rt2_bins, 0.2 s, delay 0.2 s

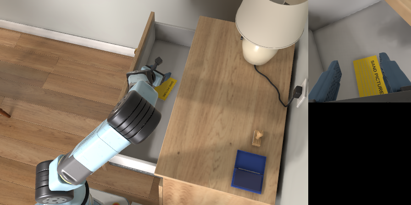R 766 -232 915, 72 -24 -66, -32 -95 0, 64. Camera -65 -463 2261, 44 15 -88, 27 -96 -2

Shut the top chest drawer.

0 123 158 145 128 129 98 218
